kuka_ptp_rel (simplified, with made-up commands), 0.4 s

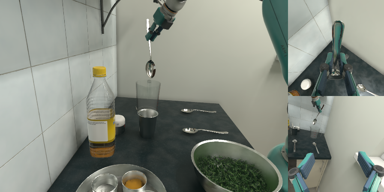R joints 9 2 130 80 66 24, 419 -78 1173, 34 94 -7, 88 -29 37, 96. L joints 38 5 76 -22 43 1, 444 650 1194, 50 50 -71, 62 -78 -11, 13. Torso joints 524. Camera -408 593 1213, 94 8 -33, 10 -99 3

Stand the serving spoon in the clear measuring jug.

L: PTP_REL {A1 1.78, A2 1.59, A3 -0.82, A4 1.59, A5 -3.62, A6 5.44}
L: GRIP(0.0)
